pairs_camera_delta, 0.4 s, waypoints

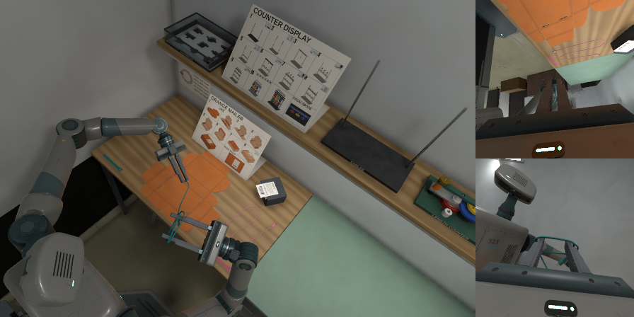R -202 201 940, -89 -41 -19, 34 -89 30, 53. L -239 92 1405, 41 90 13, 81 -42 40, 11. Base. Camera 2308, 11 -56 -82

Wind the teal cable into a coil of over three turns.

R: position x=-16 y=+98 z=+76 rotation rx=-4.3 ry=+4.7 rz=-21.6 grip=+1 | L: position x=+18 y=-94 z=-49 rotation rx=+0.1 ry=+0.0 rz=-0.1 grip=-11 | base forward=+0 left=+0 turn_left=+0.0
